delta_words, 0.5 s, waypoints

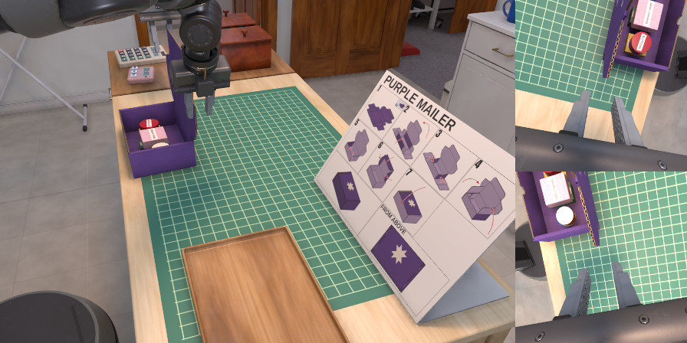R -124 421 814, -12 95 28, 94 2 35, 29. L -266 422 1198, 9 95 -30, -94 -2 -35, 29. Base. Camera 624, 0 58 81, 100 0 0

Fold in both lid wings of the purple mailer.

R left 20 down 20 away 49 tipaway 0 L right 14 down 18 near 48 tipaway 1 ccw 1 B500500500
